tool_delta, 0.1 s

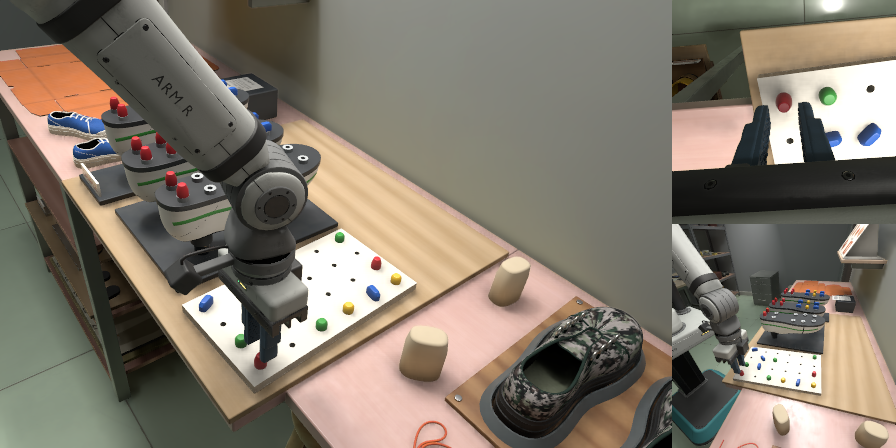R -47 488 419, -1 100 0, -64 0 77, 24. Camera 558, 5 59 81, 100 -9 0

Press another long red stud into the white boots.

R500499500500500500500
